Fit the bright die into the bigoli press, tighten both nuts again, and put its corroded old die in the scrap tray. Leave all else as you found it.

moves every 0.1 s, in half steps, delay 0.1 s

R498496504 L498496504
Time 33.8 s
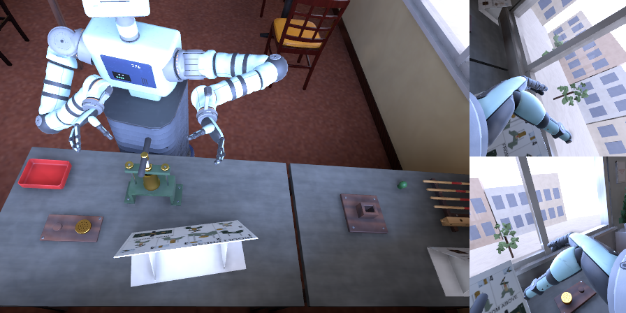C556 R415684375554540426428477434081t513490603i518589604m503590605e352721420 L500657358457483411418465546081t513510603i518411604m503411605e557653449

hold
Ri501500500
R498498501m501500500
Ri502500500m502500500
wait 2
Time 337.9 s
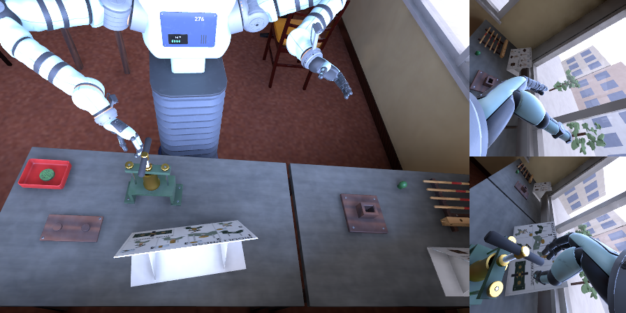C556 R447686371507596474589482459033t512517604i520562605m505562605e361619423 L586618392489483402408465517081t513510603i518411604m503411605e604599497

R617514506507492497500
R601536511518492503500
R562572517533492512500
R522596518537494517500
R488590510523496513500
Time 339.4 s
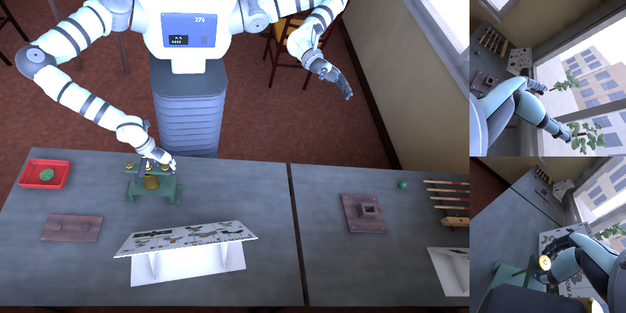C556 R467715374500600500593500464032t512517604i520561605m505562606e384635402 L586619392489483402408465517081t513510603i518411604m503411605e604600497

Rt500506500i500495500m500494500
R498496501t500503500i500495500m500494500
Rt500500499i500497500m500499500
Rt501509498i499496499m500496498
Rt502521493i498491497m499491495
Rt503530488i497487495m499486493
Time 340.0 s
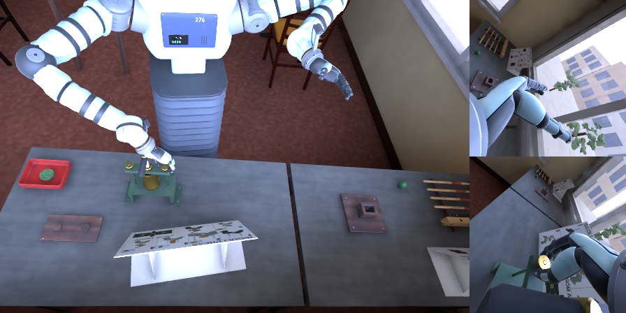C556 R467715374500600500593500464021t513521604i520555605m505555605e384634402 L586619392489483402408465517081t513510603i518411604m503411605e604600497

Rt503529488i498487495
Rt502529488i498486495m500486494
Rt502528489
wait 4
R498496501500504500500
R498496501500516500500
R498496501500528500500
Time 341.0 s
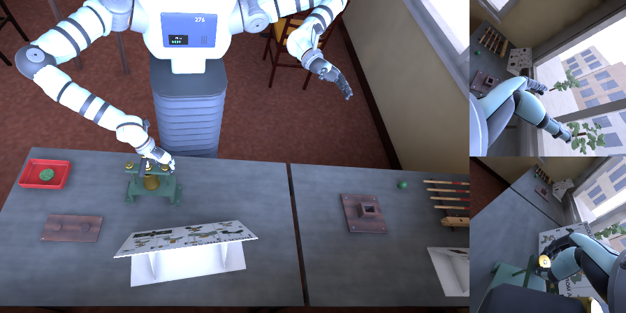C556 R467715374500600500593500462019t513523604i520555605m506554605e384635403 L586619392489483402408465517081t513510603i518411604m503411605e604600497

R498498501500538500500
R498498501500546500500
R497496500500548500500
R497496500499548498500
R497496500497550500500t508528489m498484493
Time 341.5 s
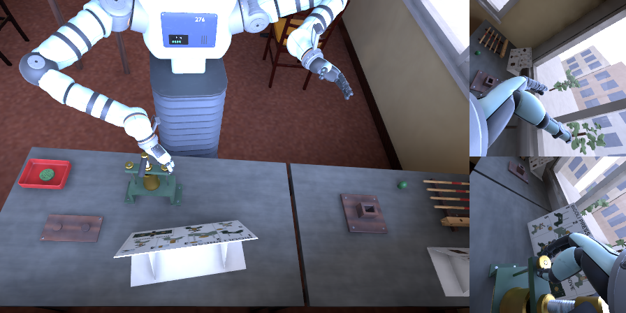C556 R467715375500600501573501432019t509523604i521554605m507556605e382643405 L586619392489483402408465517081t513510603i518411604m503411605e604600497

R497496500498548501500
R497496500500540500500
R497496500500530500500t510528489
R497496500500516500500
Rt511529488
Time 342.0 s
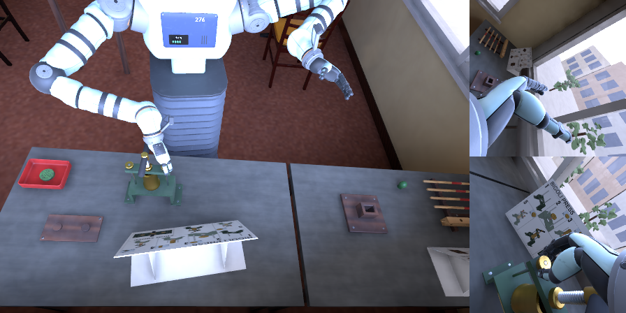C556 R467715375500600500544500410019t508523604i521553605m506555605e385650405 L586619392489483402408465517081t513510603i518411604m503411605e604599497

hold
hold
R497496500500512500500t512529488
R497496500500522500500
R497496500500530500500
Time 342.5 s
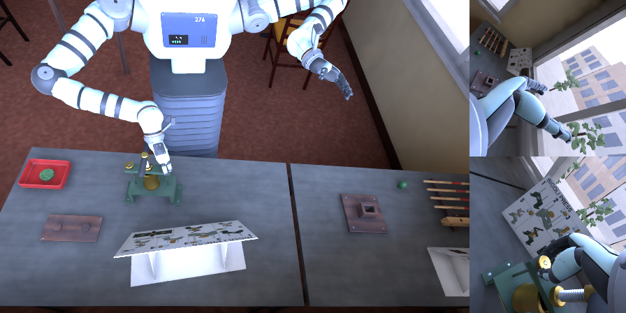C556 R467715374500600500537500407019t509523604i521553605m506554605e386651405 L586619392489483402408465517081t513510603i518411604m503411605e604599497

R497496500500538500500e525508490
R498496501500540500500t513530487i496487495
R501496502500538500500
R502496503500534500500i497486495m499489495
R502496503501526502500
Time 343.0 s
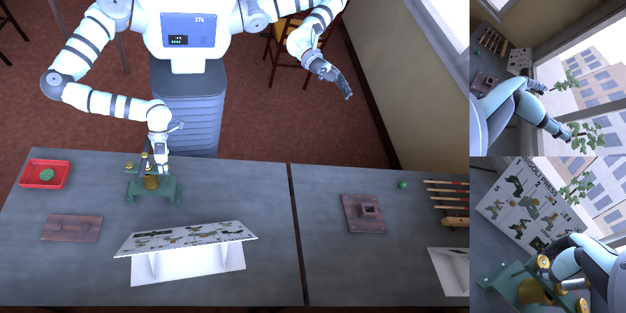C556 R466715374500600499505499400017t509523604i520553605m506551604e392654403 L586618392489483402408465517081t513510603i518411604m503411605e604600497

R504496502501516502500
hold
Rt515530487
hold
Rt513523492i498490497m499492497
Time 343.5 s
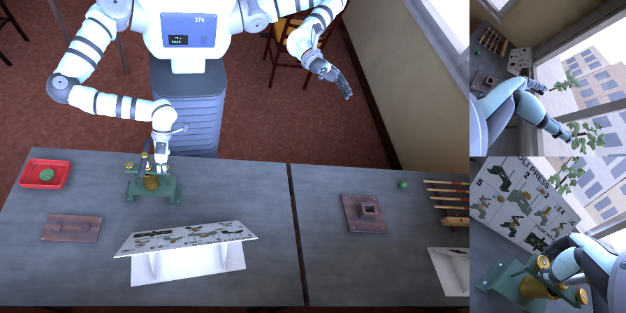C556 R466715374500600499493499400017t508523604i520553605m505551604e395656402 L586619392489483402408465517081t513510603i518411604m503411605e604600497

Rt505508498i499497499m500497499
Rt500499500i500501500m500501500
Rt500499500i500501500
R502498503502500499500t501499500i500502500m500502500
R501498504t502499500i500503500m500502500
Rt503495500i500506500m500506500
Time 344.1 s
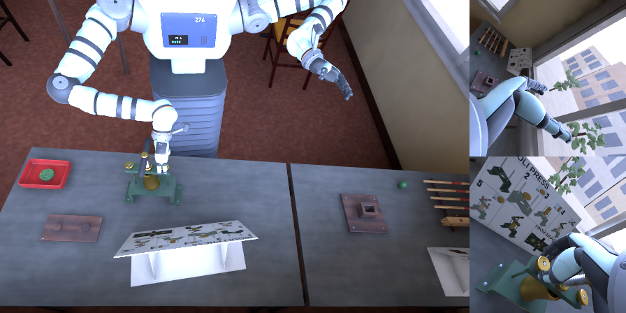C556 R467714374500600499492499400022t506520604i520555605m505554605e395655402 L586619392489483402408465517081t513510603i518411604m503411605e604600497

Rt505490500i500511500m500514500
Rt505487500i500514500m500516500
Rt503491500i500510500m500511500
Rt502496500
hold
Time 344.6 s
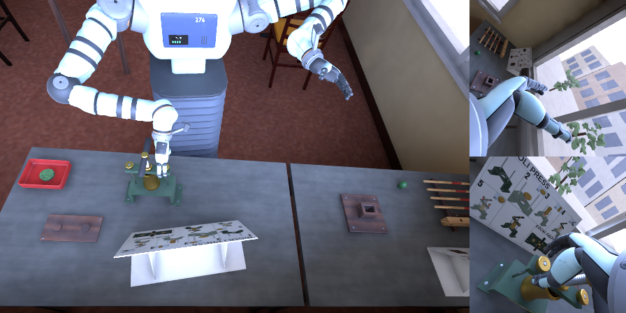C556 R467714374500600500492500400050t512508604i520570605m505570605e395655402 L586619392489483402408465517081t513510603i518411604m503411605e604600497

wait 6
R498496501
R501484502
R504470502
R512458503
R522444503
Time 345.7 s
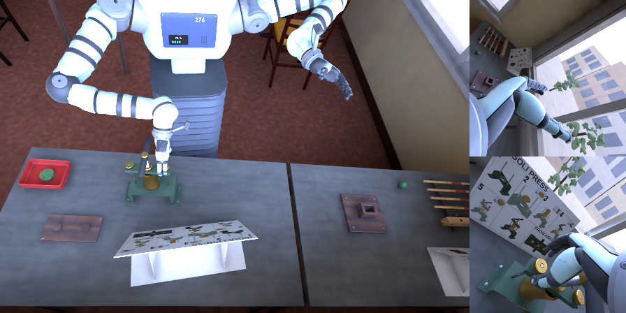C556 R468710374500600500492500400050t513508604i520570605m505570605e395654401 L586619392489483402408465517081t513510603i518411604m503411605e604600497

R524422501
R523404500497498500500
R516398500486492496500
R507400499471484490500
R502418499459476484500e463476509
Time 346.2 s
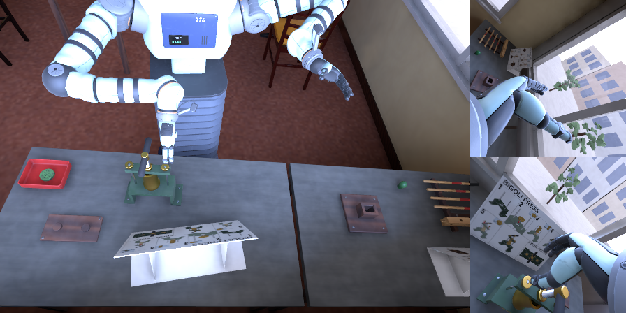C556 R474687374503600492497492400050t513508604i520570605m505570605e399643397 L586619392489483402408465517081t513510603i518411604m503411605e604600497

R498438497453470483500
R496450495453470483500
R496458495456474484500
R499470498467480488500
R500480500478486492500
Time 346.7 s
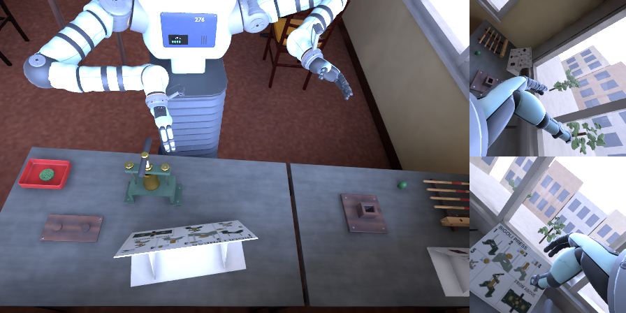C556 R475672371523587457516453413050t513508604i520570605m505570605e387640402 L586619392489483402408465517081t513510603i518411604m503411605e604600497

R500490500489494496500
R498496501496498498500
hold
hold
hold
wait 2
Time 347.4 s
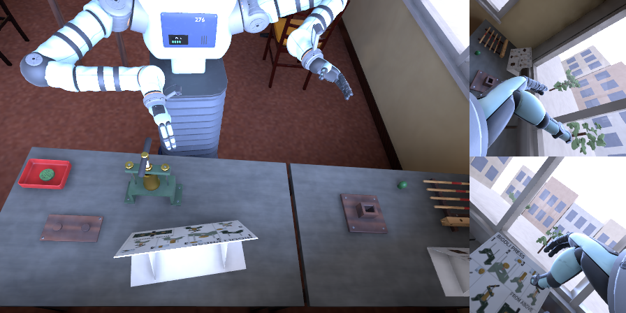C556 R475670371528583452519446418050t513508604i520570605m505570605e384641403 L586619392489483402408465517081t513510603i518411604m503411605e604600497

hold
R497498500
hold
R497498502
hold
hold
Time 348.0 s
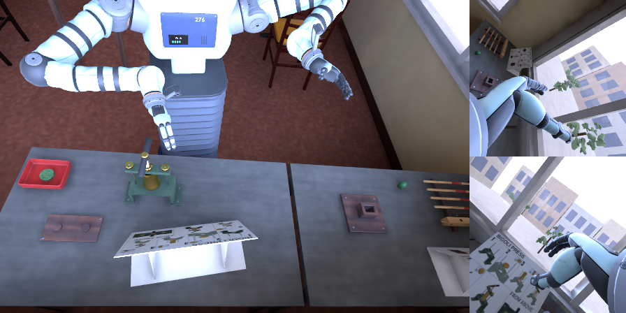C556 R475670371528583452519446418050t513508604i520570605m505570605e384641404 L586619392489483402408465517081t513510603i518411604m503411605e604600497

hold
hold
hold
hold
hold
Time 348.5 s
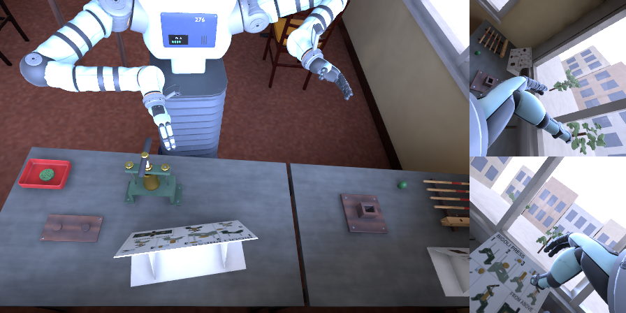C556 R475670371527583452519446418050t513508604i520570605m505570605e384641404 L586619392489483402408465517081t513510603i518411604m503411605e604600497

done
